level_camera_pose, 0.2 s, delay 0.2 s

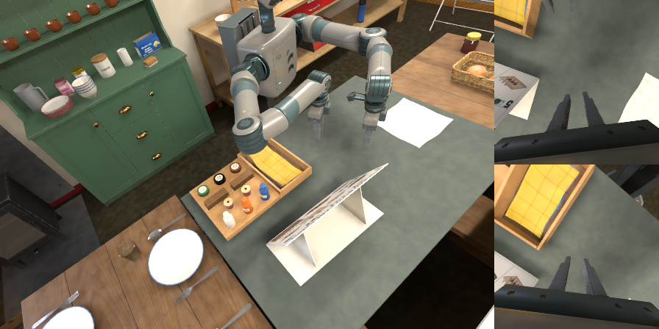R 150 849 863, 0 100 1, 43 -1 90, 30. L 329 849 780, 0 100 -1, 43 1 90, 30. Base. Camera 985, -15 75 65, 98 19 0
R537712466500600501543499590030 L582712445500600499543501590030 B500500500

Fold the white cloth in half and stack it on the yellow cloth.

R537712466501600501543499590030 B521508566
